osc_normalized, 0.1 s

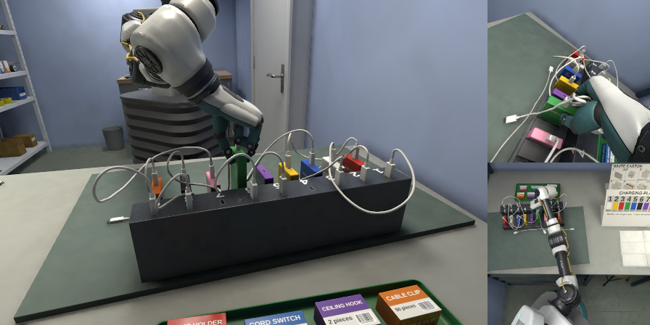R 577 -473 157, -7 8 -99, 71 70 0, 4, tips 15 35 124, 16 63 125, 7 45 63, -10 43 56, -22 42 51. Base. Camera 836 -881 347, -48 79 -39, 86 51 -2

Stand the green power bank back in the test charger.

[0.001, 0.000, -0.009, 0.000, 0.000, 0.000, 1.00, 0.000, 0.000, 0.000, 0.000, 0.000, 0.000, 0.000, 0.000, 0.000, 0.000, 0.000, 0.000, 0.000, 0.000, 0.000, 0.000, 0.000, 0.000]
